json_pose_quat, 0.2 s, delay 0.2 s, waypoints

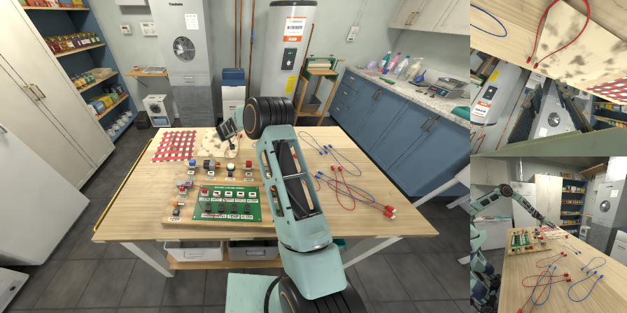R 800 239 131, 81 7 -58, -42 77 -49, 33. Base. Camera 3 140 678, 73 5 -68, 6 -100 0
{"arm": {"position": [0.800, 0.239, 0.131], "rotation": [0.438, -0.319, 0.831, -0.126], "gripper": 0.033}, "base": [0.000, 0.000, 0.000]}

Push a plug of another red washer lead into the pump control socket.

{"arm": {"position": [0.873, 0.183, 0.119], "rotation": [0.458, -0.143, 0.877, -0.028]}}
